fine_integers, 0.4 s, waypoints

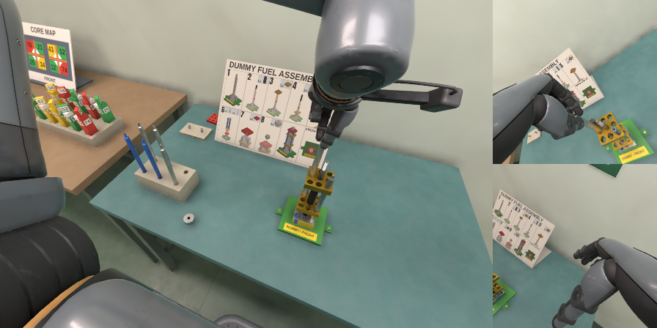R 503 -258 430, -5 26 -97, 99 17 0, 96, tips 17 -13 122, 29 106 123, 6 107 125, -18 107 121. L 458 5 308, 2 0 -100, -100 -7 -2, 2, tips 17 -37 123, 24 -55 125, 6 -55 124, -13 -42 57. Base. Head 22 47. Camera 124 30 563, 63 26 -74, 38 -93 0
50298,-25754,43002,-18899,-22372,-2473,9600,1688,-1272,12193,2906,10598,12349,560,10701,12461,-1797,10680,12108,45752,510,30767,-22915,21272,-203,153,1690,-3739,12321,2425,-5548,12455,560,-5536,12434,-1348,-4208,5677,0,0,0,3869,8282

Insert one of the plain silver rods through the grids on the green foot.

50250,-25784,43008,-18897,-22373,-2479,9600,1682,-1267,12195,2905,10593,12350,560,10697,12462,-1797,10676,12109,45713,458,24950,-22914,21269,-232,0,1871,-5201,11824,2331,-4807,12130,560,-4787,12045,-1325,-4132,5719,4,0,4,3853,8282
